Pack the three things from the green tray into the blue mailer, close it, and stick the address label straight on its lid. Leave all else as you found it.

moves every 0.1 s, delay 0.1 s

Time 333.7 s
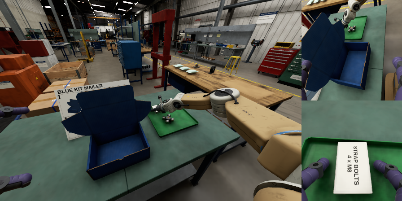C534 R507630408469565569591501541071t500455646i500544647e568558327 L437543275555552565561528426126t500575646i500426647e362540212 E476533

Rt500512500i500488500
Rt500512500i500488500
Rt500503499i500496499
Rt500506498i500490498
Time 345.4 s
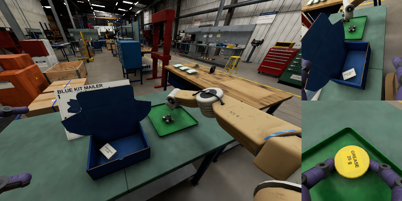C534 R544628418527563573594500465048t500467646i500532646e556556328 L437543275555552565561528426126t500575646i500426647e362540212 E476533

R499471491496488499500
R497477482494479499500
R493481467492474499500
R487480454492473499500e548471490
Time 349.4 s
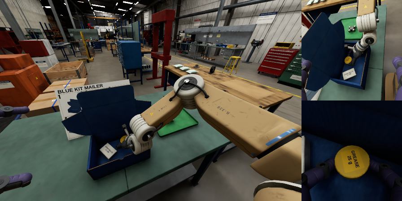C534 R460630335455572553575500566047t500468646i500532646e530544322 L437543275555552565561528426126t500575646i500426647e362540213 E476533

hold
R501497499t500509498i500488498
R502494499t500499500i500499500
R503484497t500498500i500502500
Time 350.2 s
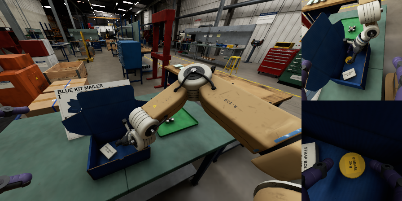C534 R464614332454572552575500566063t500459646i500539647e532531321 L437543275555552565561528426126t500575646i500426647e362540213 E476533

R530456500496502495500
R541469515496503494500
R549485527496504495500
R552495533497504496500
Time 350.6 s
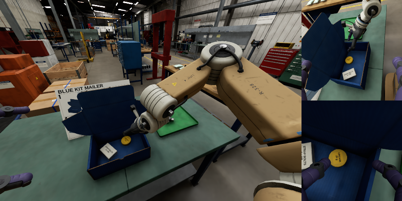C534 R480601337461577550577498563067t500458646i500541646e549520323 L437543275555552565561528426126t500575646i500426647e362540213 E476533

R553499535497503496500
R551502534497503497500
R551504534498504498500e555511496
R550506534498504499500e548513493
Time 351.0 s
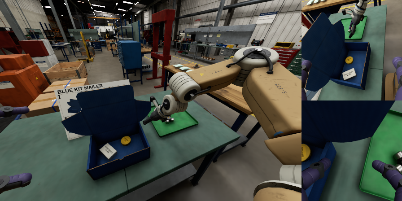C534 R502602353467581549580498559067t500458646i500541646e575524323 L437543275555552565561528426126t500575646i500426647e362540212 E476533

R549507535498504499500e544515491
R548510535498505499500
R546512533498506499500
R536512527498507500500
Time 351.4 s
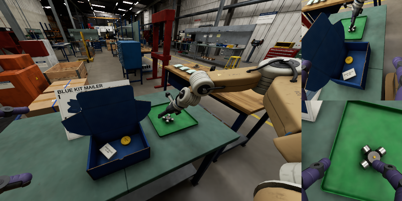C534 R524608370472583548585499552067t500458646i500541646e592531319 L437543275555552565561528426126t500575646i500426647e361540212 E476533

R524511519498507501500
R512506509
R504500502500502500500
hold
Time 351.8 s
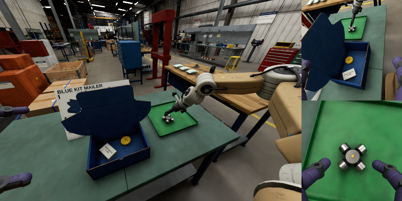C534 R529611374474584548588500548067t500458646i500541646e595534319 L437543275555552565561528426126t500575646i500426647e361540212 E476533

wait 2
R500499499
hold
R499499499
hold
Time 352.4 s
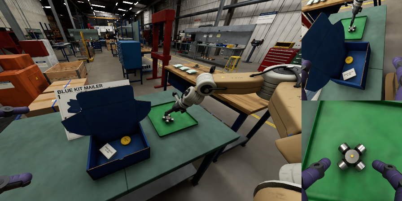C534 R529611374474584548588500547067t500458646i500541646e594534319 L437543275555552565561528426126t500575646i500426647e361540213 E476533

hold
hold
R498510503
R496522508500499500500
R495526509
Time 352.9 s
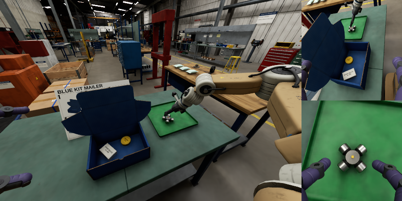C534 R528614376474584548588500548067t500458646i500541646e592536321 L437543275555552565561528426126t500575646i500426647e361540213 E476533

R496525508501499500500
R497520505
R498515502
R499513500
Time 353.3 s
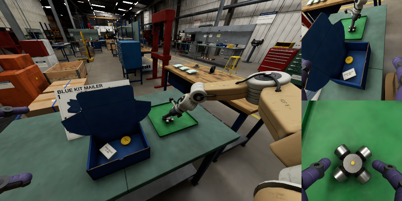C534 R526624379474584548587500549067t500458646i500541646e589541322 L437543275555553565561528426126t500575646i500426647e361540212 E476533

R500512500
R500507499
hold
hold
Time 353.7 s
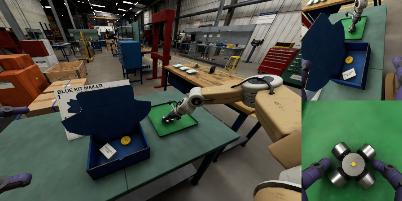C534 R526629379473584548587500549067t500458646i500541646e588543323 L437543275555552565561528426126t500575646i500426647e361540212 E476533

hold
hold
Rt500506500i500494500
Rt500512500i500488500
Rt500512500i500488500
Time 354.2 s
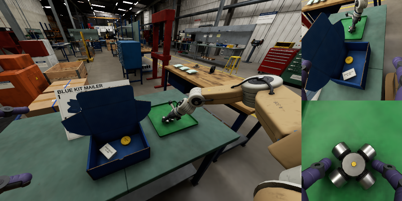C534 R526629379473584548587500549052t500466646i500534647e588543323 L437543275555552565561528426126t500575646i500426647e361540212 E476533

Rt500512500i500488500
Rt500504499i500493499
Rt500513496i500478493
Rt500523491i500463484
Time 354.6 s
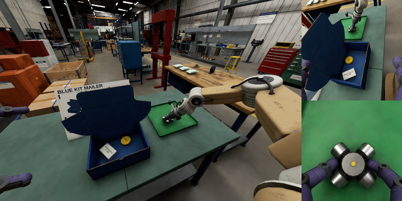C534 R526629379474584548587500549042t500472645i500530646e588543323 L437543275555552565561528426126t500575646i500426647e361540212 E476533

Rt500526490i500460482
R500496499t500528489i500457480e496496502
R500481500t500527490
R499465497500499501500
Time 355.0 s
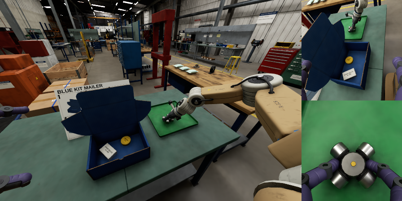C534 R526626379474584548587500549039t500474644i500529646e588541323 L437542275555553565561528426126t500575646i500426647e361540212 E476533

R493458483497495501500i500458480
R485457466495490501500
R478458456495490500500
R472461453496492500500
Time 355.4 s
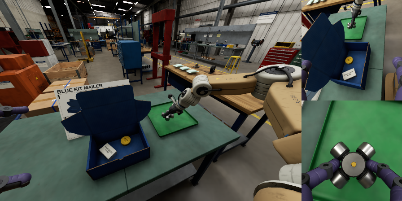C534 R520610367468586540582503558039t500474644i500530646e591532320 L437542275555553565561528425126t500575646i500426647e361540212 E476533

R468466452497494500500
R466469452498495499500e474474503
R463473453498495499500e466472503
R459477453499495499500e458473503
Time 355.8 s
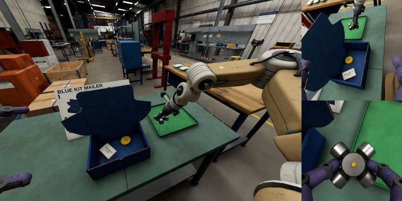C534 R506598347466587535577505564039t500474644i500530646e582521320 L437543275555553565561528426126t500575646i500426647e361540212 E476533

R454482455499496499500e450476502
R451488457499496499500e443479499
R449496462500496499500e439486497
R449503467500496499500e438494494
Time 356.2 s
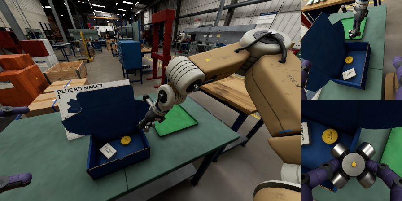C534 R486593329466588532573504568039t500474644i500530646e557512320 L437543275555553565561528426126t500575646i500426647e362540213 E476533

R458509477501497498500e446502493
R471512486502498498500e459506494
R486507494e479505497
hold
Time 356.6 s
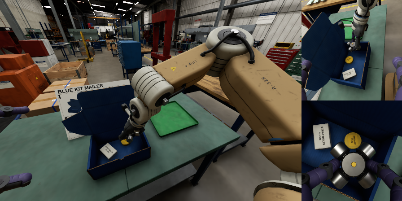C534 R472598322468589533571500570039t500474644i500530646e540514317 L437543275555552565561528426126t500575646i500426647e362540213 E476533

hold
hold
hold
hold
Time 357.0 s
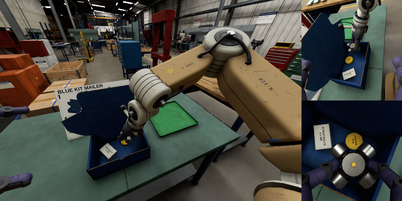C534 R472598322467589533571501570039t500474644i500530646e540514317 L437543275555552565561528426126t500575646i500426647e362540213 E476533

Rt500525491
R503497499
hold
hold
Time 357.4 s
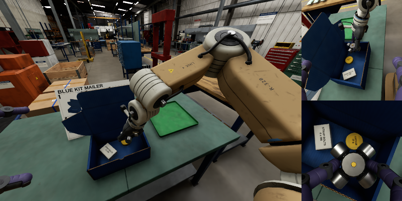C534 R472598322467589533571501570039t500474645i500530646e540513317 L437543275555552565561528426126t500575646i500426647e362540213 E476533

hold
R501512500498500497500
R500527500495500494500
R500535500493500493500
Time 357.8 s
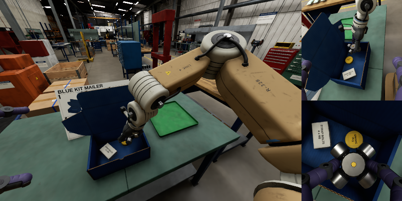C534 R472604322471591529571500570039t500474645i500530646e537517318 L437543275555552565561528426126t500575646i500426647e362540213 E476533

R500538500492500492500
R500537500492500492500
R500535499493500493500
R501526500495500495500
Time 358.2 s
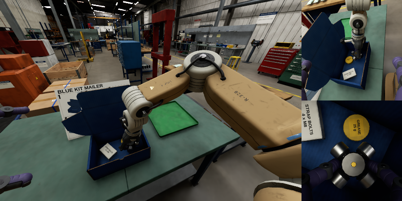C534 R471622322483597518571499570039t500474645i500530646e530529319 L437543275555552565561528426126t500575646i500426647e362540213 E476533

R501516500
R502512499
R502509499
R502505499500500500500
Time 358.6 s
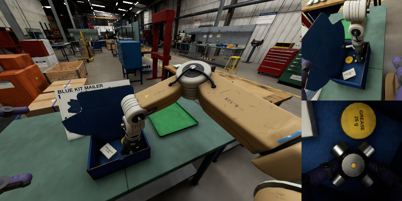C534 R471629322484597517571499570038t500474645i500529646e528533320 L437543275555552565561528426126t500575646i500426647e362540213 E476533

hold
hold
hold
R501498500t500520494i500467487
R501495500t500507498i500488497
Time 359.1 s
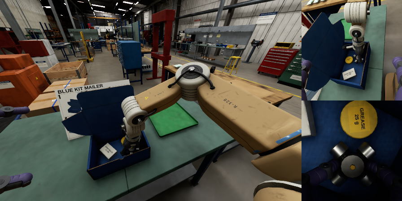C534 R471629322484597516571499570038t500473645i500528646e528534320 L437543275555552565561528426126t500575646i500426647e362540213 E476533

R501485499t500499500i500501500
R502475499t500497500i500503500
R502464499t500496500i500505500
R502457499t500493500i500506500
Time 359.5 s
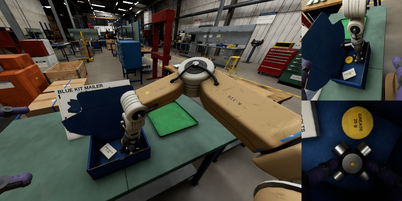C534 R471617322484597516571500570047t500469645i500532646e530527319 L437543275555552565561528426126t500575646i500426647e362540213 E476533

R502460498
R502467499
R501482499i500501500
R501493499
